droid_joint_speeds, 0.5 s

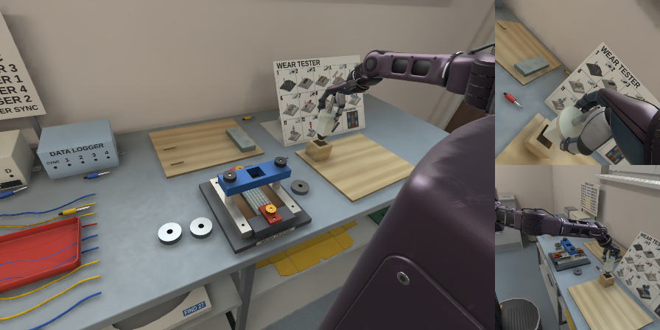R joints 93 57 -109 57 105 -40 -8, 613 -427 174, 0 0 -100, 100 6 0, 48, tips 13 9 105, 21 70 105, 5 69 105, -8 35 48, -18 34 43. Torso joints 712. Base. Camera 82 148 514, 69 -39 -61, -44 -90 7

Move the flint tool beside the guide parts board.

[0.00, -0.05, -0.04, -0.02, -0.06, -0.01, 0.05, 0.59, 0.000, 0.000, 0.000, 0.000, 0.000, 0.000, 0.000, 0.000, 0.000, 0.000, 0.000, 0.000, 0.000, 0.000, 0.000, 0.000, 0.000, 0.000, 0.000]
